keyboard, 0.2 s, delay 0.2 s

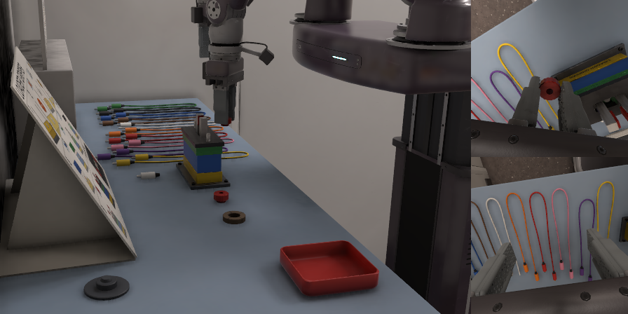R -55 205 1492, 0 100 0, 33 0 -94, 94. L -19 305 1282, 0 100 0, -37 0 -93, 27. Base. Camera 1264, 0 29 96, 100 -1 0

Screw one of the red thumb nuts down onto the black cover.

L> a17 r13 s8 q16 x4
